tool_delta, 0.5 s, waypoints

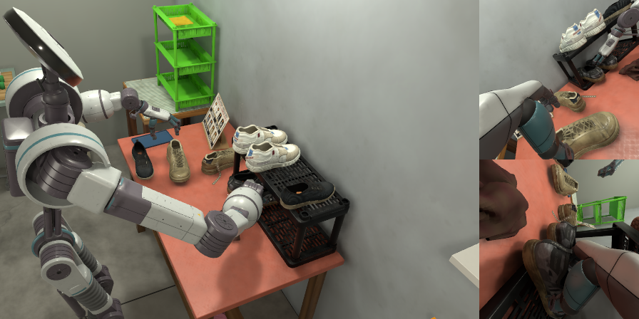R 193 1321 1459, 61 71 35, -50 0 86, 57, tips 22 20 154, 30 95 155, 5 99 155. L -291 1174 1720, 18 98 5, -96 18 -23, 92, tips 22 -2 153, 30 -114 155, 6 -114 154. Base. Camera 1399, 4 61 79, 100 -7 0

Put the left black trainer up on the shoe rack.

R503499502500500500553t500474499i500528499m500524499 L500500500500500500501t500500500i500500500m500500500 B500500500
